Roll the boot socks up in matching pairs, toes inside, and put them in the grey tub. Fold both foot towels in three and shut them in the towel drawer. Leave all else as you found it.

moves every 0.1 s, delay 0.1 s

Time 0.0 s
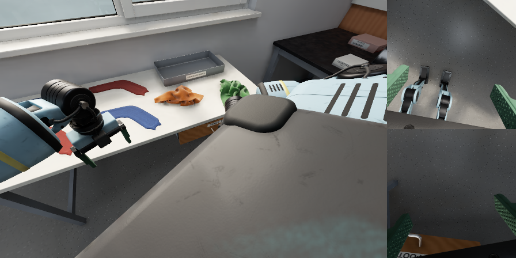C550 R535640342500600500430500429110e605557332 L435606317500600501570499571110e407549244 E454551

hold
E510497
E534489
E567477
E599466
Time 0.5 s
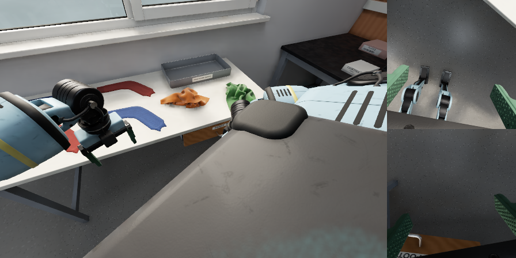C548 R547641337500600500422500437110e616558318 L445607323500600501578499563110e409549255 E460548

E621459
E626458
E614462
E586471
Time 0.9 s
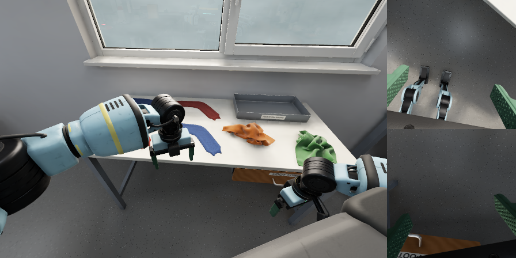C538 R593644297500600500401500484110e643561247 L497610336501600501599499516110e432553294 E490538

hold
hold
hold
hold
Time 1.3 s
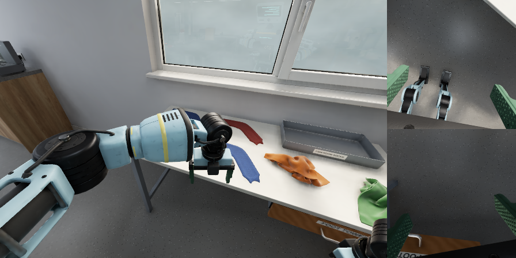C535 R603646280500600500400500501110e644562222 L515611334501600500600499499110e443554304 E500535

hold
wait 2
R499494503 L480500494
R498488507 L460500488
R497484509 L450500486
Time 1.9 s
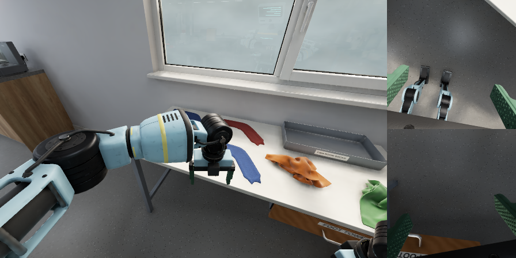C535 R602644281500600500400500501110e644562222 L509611332501600501600499499110e434554304 E500535

R496485508 L451500485
R498486508 L452499485
R498486508 L453499485
R498486508 L452500486
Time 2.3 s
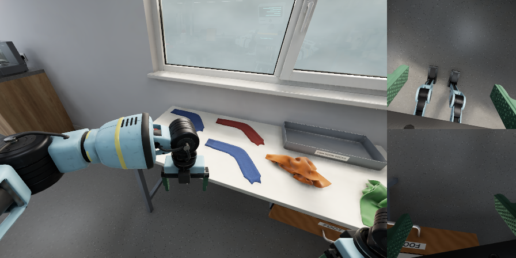C535 R602637284500600500400500501110e644564223 L489611326501600501600499499110e412554301 E500535

R497486508 L452500486
R497486508 L452500485
R498485508 L453500485
R498485508 L453500485499500501500
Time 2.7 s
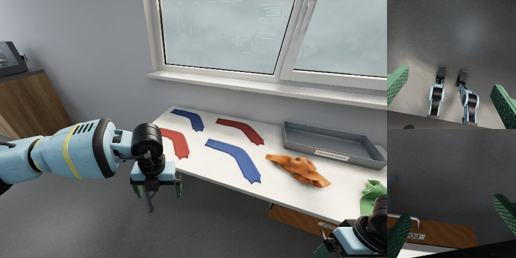C535 R601632287500600500400500501110e643566224 L471611321501600501600499499110e397554295 E500535

R498486508 L453499486
R498486508 L453499486
R497486508 L452500486e464495466
R497486508 L453500485e465494463
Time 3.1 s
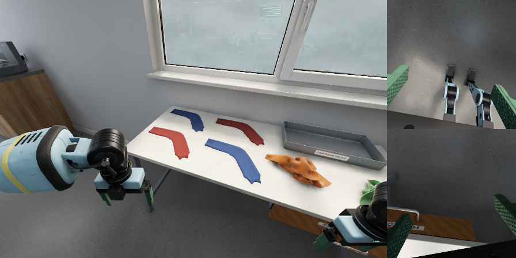C535 R599625291500600500400500501110e642569228 L448611314500600501600500499110e376552279 E500535

R498486509 L453499485e469496461
R498486508 L453500486499500500500e471497459
R497485508 L453500486
R497486508 L453500485
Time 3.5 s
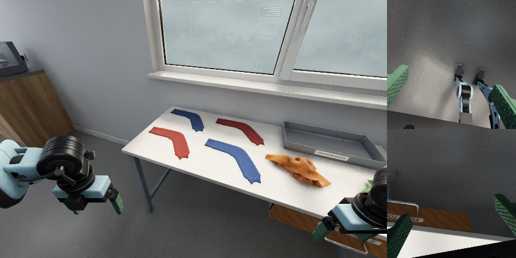C535 R598618295500600500400500501110e641573232 L427611308501600500600499499110e363551261 E500535

R498485509e498500511 L453499485
R498486508e500494511 L453500486
R498486508e500493511 L456500487
R498492504e500496507 L473500492
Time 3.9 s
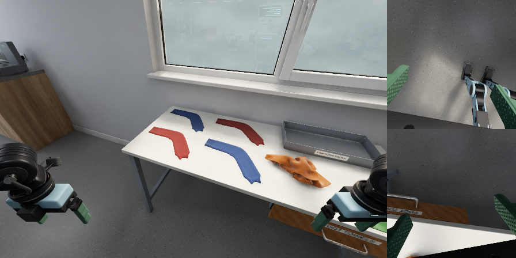C535 R597612299500600500400500501110e640572237 L407611302500600500600500499110e355550242 E500535

L491499498
hold
hold
L500500500
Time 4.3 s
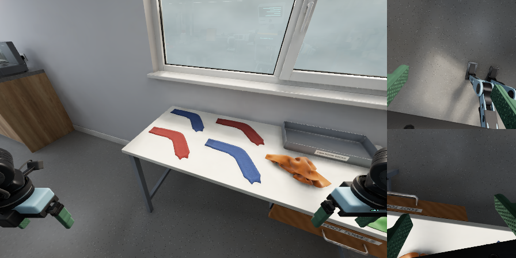C535 R597611299500600500400500501110e640571237 L402611301500600500600500499110e355549240 E500535

R500500500
B502501499
B507504497
B514508493
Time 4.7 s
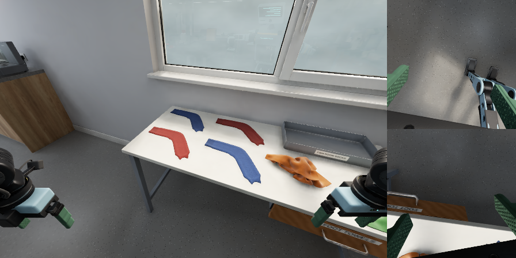C535 R597611299500600500400500501110e640571238 L402610301500600500600500499110e354549241 E500535

B521512489
B528516485
B535520482
B541523479
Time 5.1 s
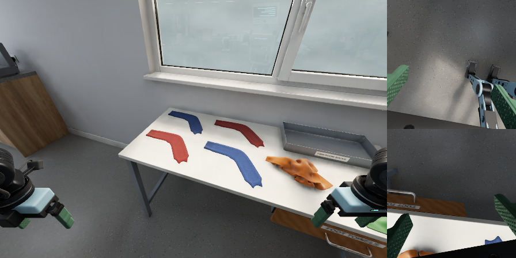C535 R597611299500600500400500501110e640571238 L402610301500600500600500499110e354549240 E500535

B547525477
B552528474
B555530472
B558532470
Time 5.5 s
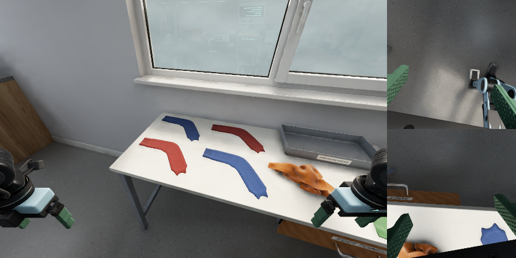C535 R597611299500600500400500501110e640571237 L402610301500600500600500499110e354549240 E500535

R500500501500499500500 B560533470
B562534469
B562534468
B562533468
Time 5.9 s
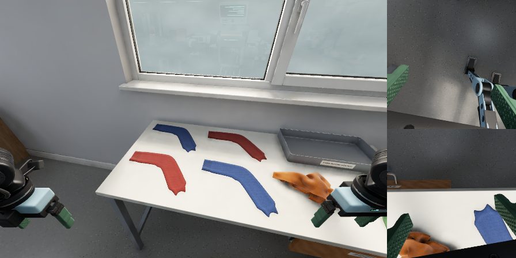C535 R597611299500600500400500500110e640571237 L402611301500600500600500499110e355549240 E500535

B560532469
B558531471
B555530472
B551528474
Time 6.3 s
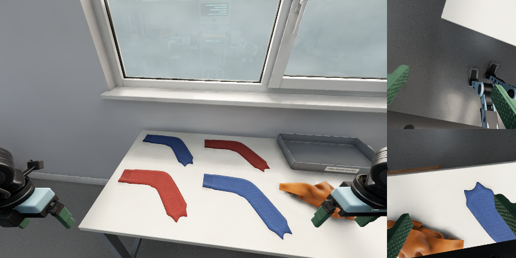C535 R597611299500600500400500500110e640571237 L402611301500600500600500499110e355549240 E500535

B546526477
B540523480
B535519482
B528516485
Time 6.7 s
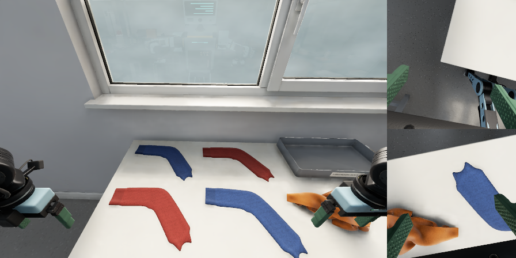C535 R597611299500600500400500500110e640571238 L402611301500600500600500499110e354549242 E500535

B521512489
B514508493
B507504497
hold
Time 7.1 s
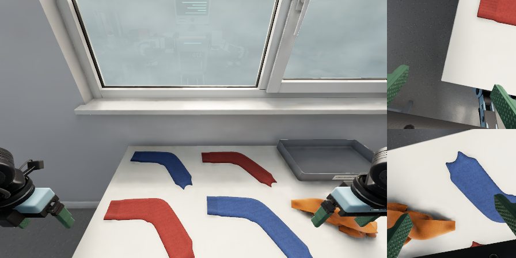C535 R597611299500600500400500500110e641571237 L402611301500600500600500499110e355549240 E500535

hold
hold
hold
hold
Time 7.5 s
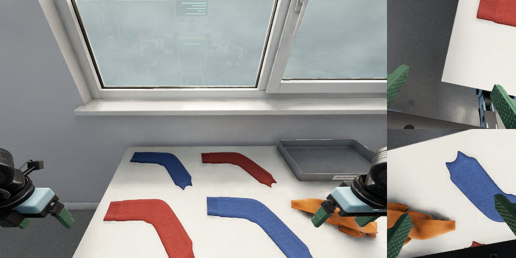C535 R597611299500600500400500500110e640571237 L402610301500600500600500499110e354549240 E500535

E501504
E501520
E500541
E500554
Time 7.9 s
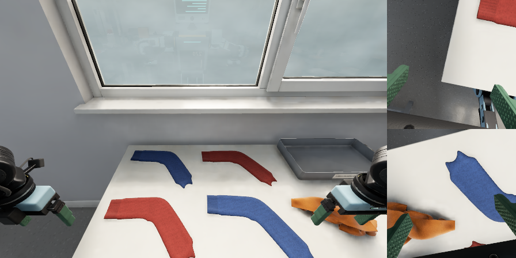C537 R597610299500600500400500501110e640570237 L402610301500600500600500499110e355549241 E500537

E500545
hold
hold
hold
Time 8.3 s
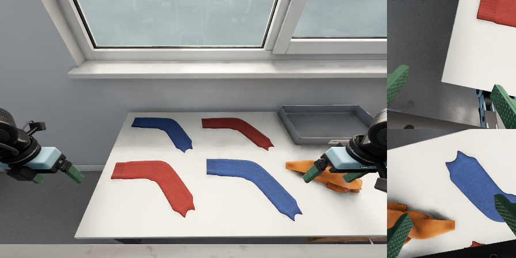C547 R597606301500600500400500501110e640567239 L402606303500600500600500498110e355545243 E500547

hold
hold
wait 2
B505500500
B517500499
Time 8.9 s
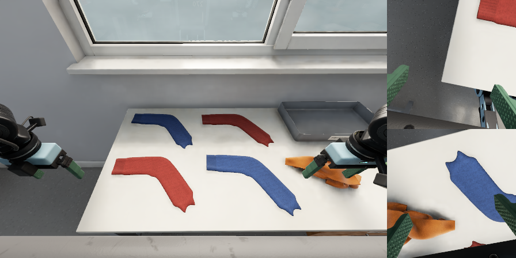C548 R597606302500600500400500501110e640567239 L402606304500600500600500498110e355545243 E500548

B533501498
B547501498
B554501498
B556501498
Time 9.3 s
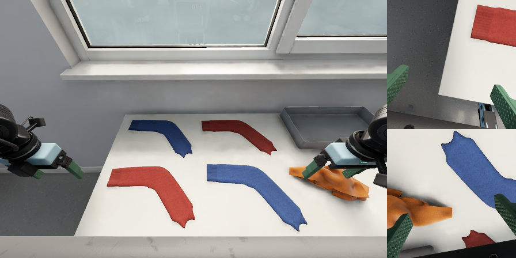C548 R597606301500600500400500501110e641567239 L402606304500600500600500498110e355545243 E500548

B551502497
B541502498
B528501499
B512500500
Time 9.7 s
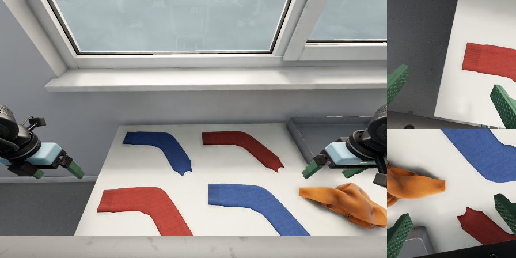C548 R597606301500600500400500501110e641567238 L402606303500600500600500498110e355545242 E500548

hold
hold
hold
hold
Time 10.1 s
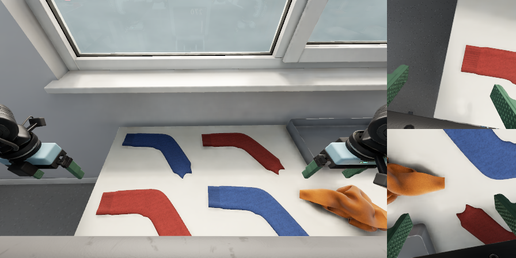C548 R597606302500600500400500501110e640567240 L402606304500600500600500498110e355545244 E500548

hold
hold
hold
hold
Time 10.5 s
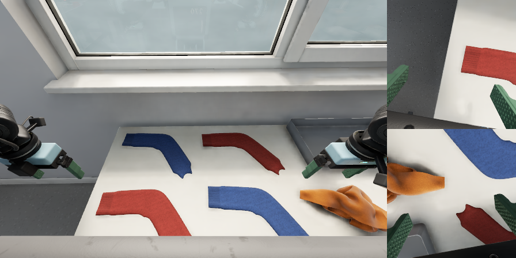C548 R597606302500600500400500501110e640567239 L402606304500600500600500498110e355545243 E500548

hold
R481505507500505500495e493510517 L504506514502500500495
R462511513500511500491e485518533 L507511527503500500491
R454513518500512500500e481517540 L508513533503501500500
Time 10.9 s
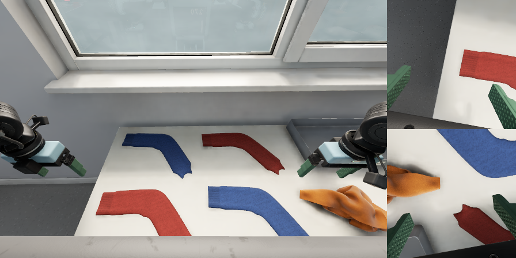C548 R589608304500600500400500509101e637571247 L404608309500600502600500499101e356546248 E500548

R455512518500512500495e480510539 L508512533504501500495
R455512516500513501500e478508538 L509513531504501500500
R455512515500513501496e475508536 L509513531504500500496
R455513516500512500500e473508536 L509513532504500500500
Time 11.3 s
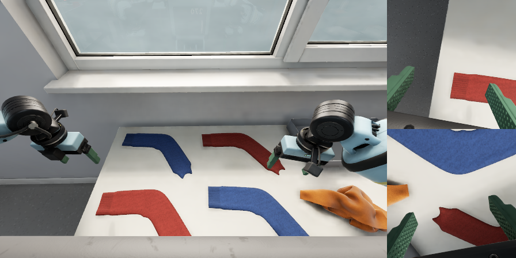C548 R570614312500600500404500527092e628575263 L408614323500600507600500497092e360548259 E500548

R454512516500512500495e471508534 L509512533505500500495
R455512516500512501500e468510531 L508513532505501500500
R455512516501512501496e467506530 L508512532504501500496
R455513516501513500500e465505528 L508512532504500500500
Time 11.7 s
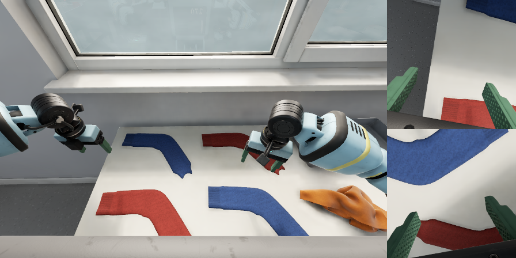C548 R553619318500600499409500542083e617578274 L411619336501599513600500497083e364550267 E500548

R455512516500513500495 L509513532504500500495
R455512516500512501500 L509513532504501500500
R455513516500512501496 L509513532504501500496
R455513516500512500500 L508511532505500500500
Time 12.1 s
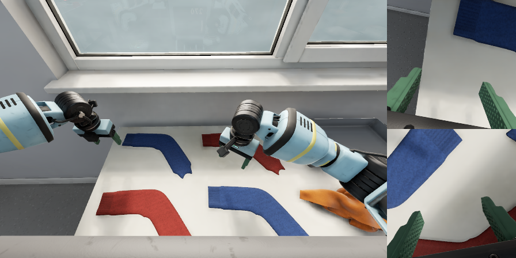C548 R533624326500600499419500559074e601582286 L415624350501598518600500496074e372554276 E500548

R455512516501512500495 L508512531505500500495
R455512516501513500500 L509512532504501500500
R455512516500513500495e455501511 L509512533504501500496
R455513516500512501500e455499509 L509512532504500500500
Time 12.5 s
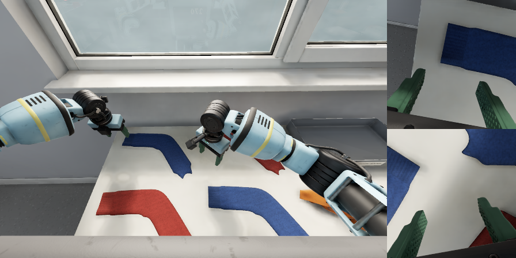C548 R511630334501600499434501575064e576585294 L420630365501597524600500495065e383559287 E500548

R455512517501512501496e453498506 L508512532505500500495
R455512516501512500500e450496504 L508512532505501500500
R458511515501511500500 L508511529504501500500
R474508509501507500500 L505508518
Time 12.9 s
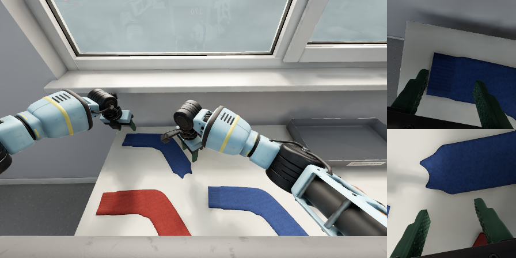C548 R492636341501600499448501585060e555583296 L423636379502595530600500494060e394563293 E500548

hold
R501500501 L500499500
R501500500500500501500
R500501500 L500501500
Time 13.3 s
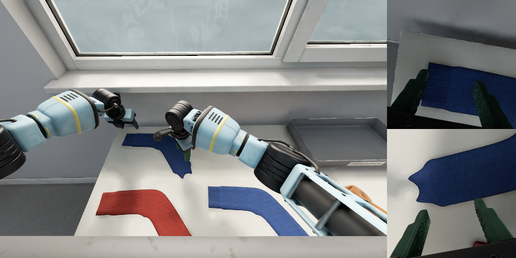C548 R490636342500600500450500587060e552583296 L424636380502595531600500494060e395563294 E500548

R499508497 L501508497498499500500
R497516493 L502516494495499500500
R496520490 L503520492494499500500
R497520490 L503519492494499501500
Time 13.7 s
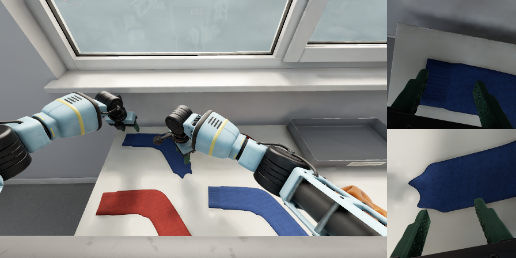C548 R489642339500600500450500587060e552586294 L424642378501597525600500496060e398566295 E500548

R497519490501500501500 L503519492494499501500
R497518490 L503518493495499500500
R498511494 L502512496497500500500
L500504499
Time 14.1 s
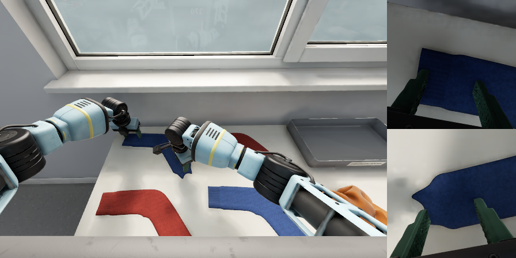C548 R488649335499600500450499587060e552590291 L426649375500598518600500497060e403569296 E500548

hold
hold
R502506499499500500500 L500505500499500500500
R503511498499500499500 L500510499
R503509498 L501508499
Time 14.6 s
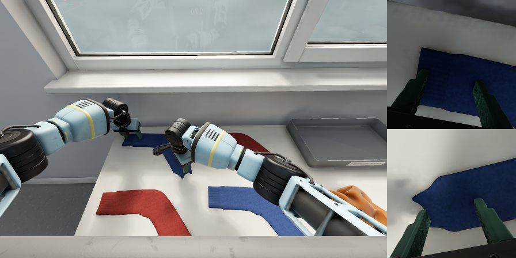C548 R488650335499600500450500587060e552590291 L425650376500598518600500496060e404570297 E500548

hold
R500500500
hold
L500501500
R500502500 L500502500
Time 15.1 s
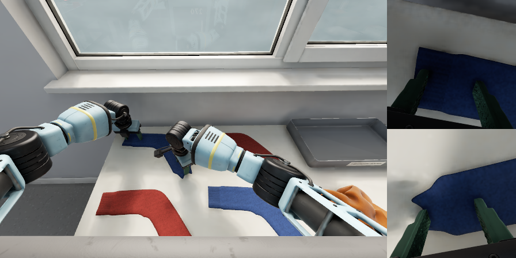C548 R489652335500600500450500587060e551591290 L426651375500598517600500496060e405571297 E500548

R500503500 L500504500
R500503500
hold
hold
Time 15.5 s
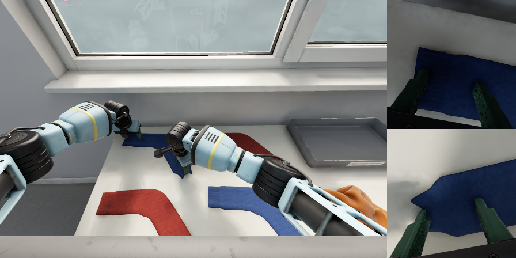C548 R489653335500600500450500587060e551591290 L426652376501598517600500497060e405571297 E500548

R500502500
R500503500499500500492 L500502500500500500492
R499503501 L501502500
R499503502500500500490 L502502500500500500494
R499503503 L504502500
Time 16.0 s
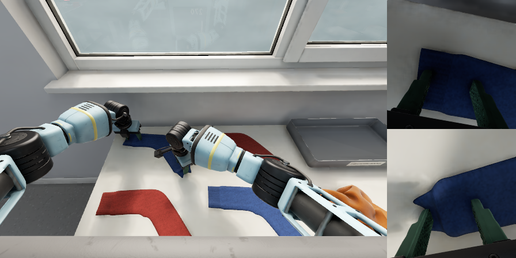C548 R488653335500600500450500587052e551591290 L426652376501598517600500497052e405571297 E500548

R499502503499501499493 L504502500500500500493
R498502504 L505502500
R498503503500500500494 L504502501500500500493
R499503503 L504502500
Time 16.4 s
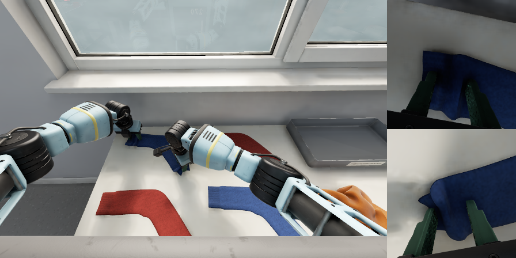C548 R488653336500600500451500587039e549590291 L427652375501598517600500497040e405571297 E500548

R499503503499500500493 L503502500500500500494
R499503504 L504502500
R499503504500500499494 L504502500500500500493
R499503504 L504502500
